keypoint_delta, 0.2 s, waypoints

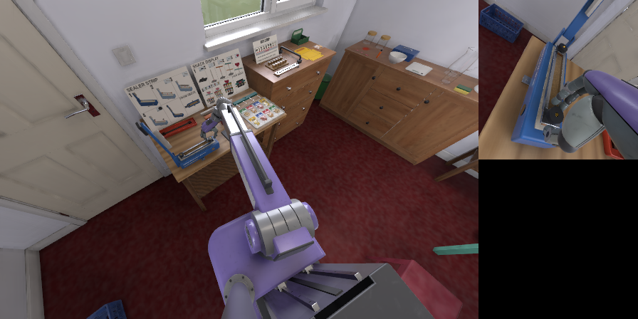R -175 744 642, 0 100 1, -93 1 -38, 34, tips 15 23 122, 24 72 122, 7 72 123, -9 32 78, -18 32 70. Base. Camera 831, 0 84 55, 100 0 0

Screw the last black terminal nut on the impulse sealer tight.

R501500502478500514519500480t500504500i500499500m500495500r500499499l500500500 B500500500
